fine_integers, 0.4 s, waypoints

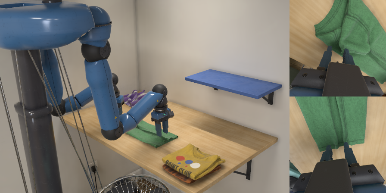R 445 -197 59, 5 0 -100, 100 0 5, 35. L 398 123 67, 9 0 -100, 50 -87 5, 33. Base. Camera -615 -1298 815, 61 71 -34, 75 -66 -4
44510,-19719,5932,21945,21970,545,3502,39834,12288,6716,30075,8031,1283,3319,0,0,0

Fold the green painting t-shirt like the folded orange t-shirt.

44605,-19023,5964,21951,21969,550,3802,40484,12271,6803,30755,5284,1395,4062,-4,1,6
